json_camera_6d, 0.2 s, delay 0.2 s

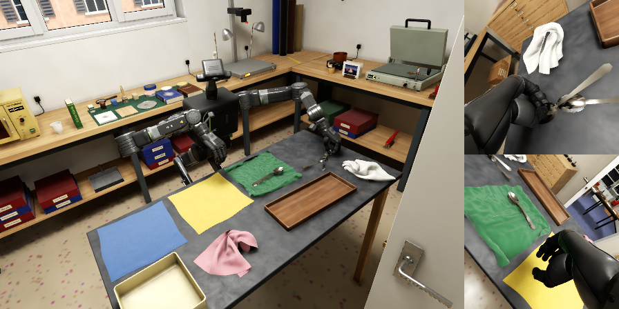R -62 17 1289, 8 84 54, 83 25 -51, 21, tips 15 29 124, 21 64 125, 4 65 125, -12 65 121, -28 66 110. L 508 -10 1433, 4 83 56, -86 -26 44, 0, tips 15 -44 122, 23 -56 124, 7 -56 124, -10 -43 56, -22 -42 51. Base. Camera 823, -8 -84 -54
{"right": {"position": [-0.062, 0.017, 1.289], "rotation": [0.559, -0.487, 0.671, 0.825, 0.252, -0.505], "gripper": 0.021, "thumb": [0.015, 0.029, 0.124], "index": [0.021, 0.064, 0.125], "middle": [0.004, 0.065, 0.125], "ring": [-0.012, 0.065, 0.121], "little": [-0.028, 0.066, 0.110]}, "left": {"position": [0.508, -0.010, 1.433], "rotation": [-0.511, 0.499, -0.700, -0.859, -0.259, 0.442], "gripper": 0.000, "thumb": [0.015, -0.044, 0.122], "index": [0.023, -0.056, 0.124], "middle": [0.007, -0.056, 0.124], "ring": [-0.010, -0.043, 0.056], "little": [-0.022, -0.042, 0.051]}, "base": [0.000, 0.000, 0.000]}

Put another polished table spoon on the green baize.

{"right": {"position": [-0.062, 0.017, 1.289], "rotation": [0.560, -0.487, 0.671, 0.825, 0.252, -0.505], "gripper": 0.020, "thumb": [0.015, 0.029, 0.124], "index": [0.021, 0.065, 0.125], "middle": [0.004, 0.065, 0.125], "ring": [-0.012, 0.065, 0.121], "little": [-0.028, 0.066, 0.109]}, "left": {"position": [0.507, -0.014, 1.432], "rotation": [-0.520, 0.498, -0.694, -0.853, -0.261, 0.451], "gripper": 0.000, "thumb": [0.017, -0.058, 0.117], "index": [0.022, -0.048, 0.122], "middle": [0.006, -0.047, 0.120], "ring": [-0.010, -0.043, 0.056], "little": [-0.022, -0.042, 0.051]}, "base": [0.000, 0.000, 0.000]}
